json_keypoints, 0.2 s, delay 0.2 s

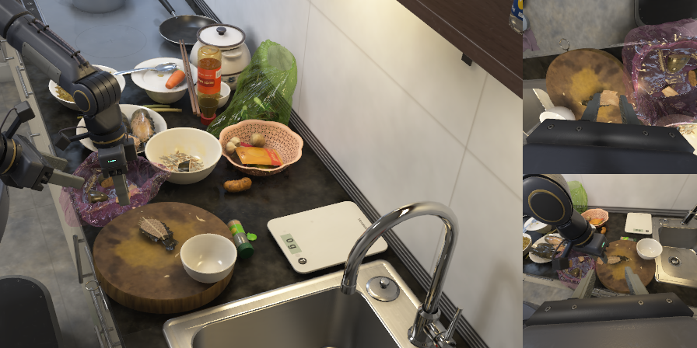R 267 -397 259, 76 20 -62, 26 -97 1, 54. L 379 -327 123, 11 -20 -97, 21 96 -17, 35. Camera 130 -1452 1079, 35 71 -62, 91 -40 6
{"right": {"points": [175.7, -421.1, 332.8, 257.5, -361.5, 258.4, 276.6, -433.2, 259.0]}, "left": {"points": [365.7, -303.3, 239.7, 385.2, -301.1, 118.2, 373.7, -353.7, 127.7]}}

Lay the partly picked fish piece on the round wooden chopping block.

{"right": {"points": [175.8, -421.3, 332.8, 257.6, -361.5, 258.5, 276.7, -433.3, 258.9]}, "left": {"points": [368.0, -335.9, 190.5, 382.0, -322.0, 69.1, 368.2, -374.0, 73.5]}}
